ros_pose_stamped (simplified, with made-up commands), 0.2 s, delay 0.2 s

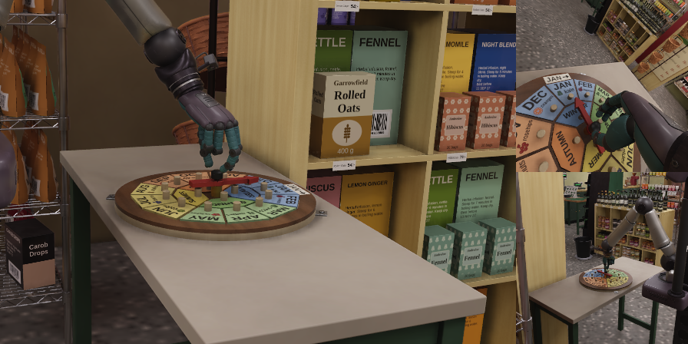R 522 22 86, 4 2 -100, 50 -87 1, 27, tips 16 26 125, 24 68 126, 6 68 126, -10 41 63, -22 40 56. Base. Camera 14 -1238 437, 41 87 -26, 91 -41 5
pose: {position: {x: 0.5216, y: 0.0218, z: 0.0857}, orientation: {x: -0.966, y: -0.257, z: -0.022, w: 0.003}}
gripper: {position: 0.0269}
thumb: {thumb_x: 0.0156, thumb_y: 0.0258, thumb_z: 0.1247}
index: {index_x: 0.0240, index_y: 0.0677, index_z: 0.1257}
middle: {middle_x: 0.0062, middle_y: 0.0676, middle_z: 0.1258}
ring: {ring_x: -0.0098, ring_y: 0.0412, ring_z: 0.0626}
little: {little_x: -0.0217, little_y: 0.0401, little_z: 0.0564}
base: {forward: 0.0000, left: 0.0000, turn_left: 0.000}

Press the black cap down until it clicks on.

pose: {position: {x: 0.5217, y: 0.0220, z: 0.0874}, orientation: {x: -0.966, y: -0.257, z: -0.001, w: -0.002}}
gripper: {position: 0.0264}
thumb: {thumb_x: 0.0146, thumb_y: 0.0258, thumb_z: 0.1247}
index: {index_x: 0.0237, index_y: 0.0679, index_z: 0.1257}
middle: {middle_x: 0.0067, middle_y: 0.0672, middle_z: 0.1256}
ring: {ring_x: -0.0098, ring_y: 0.0402, ring_z: 0.0657}
little: {little_x: -0.0217, little_y: 0.0398, little_z: 0.0589}
